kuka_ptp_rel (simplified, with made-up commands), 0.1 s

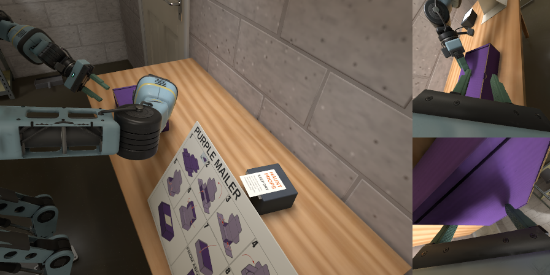R joints 101 23 -97 81 -81 36 -4, 575 27 77, 16 67 -73, -82 50 27, 104. L joints 78 63 -81 133 34 -26 -32, 426 101 132, 47 -74 -48, -61 12 -79, 44. Torso joints 428. Base. Camera 214 -766 677, 47 57 -67, 80 -60 6

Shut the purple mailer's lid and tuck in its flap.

R: PTP_REL {A1 0.75, A2 0.20, A3 0.70, A4 -0.15, A5 0.81, A6 1.14, A7 -0.40}
R: GRIP(103.3)
